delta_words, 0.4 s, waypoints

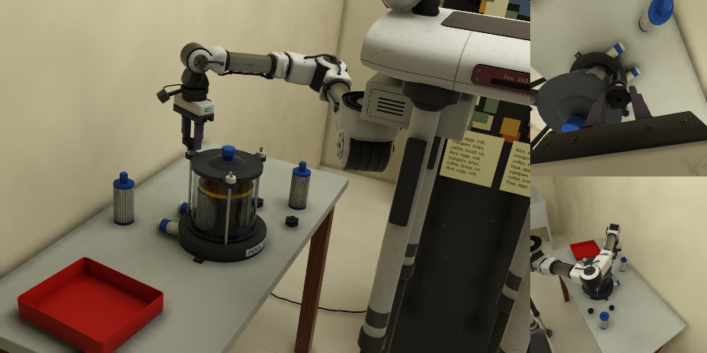R -134 621 1457, -1 100 -1, -69 0 73, 37. Base. Camera 880, 4 43 90, 100 -9 0

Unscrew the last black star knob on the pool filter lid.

R right 1 tipaway 1 ccw 56 close 36 B500500500
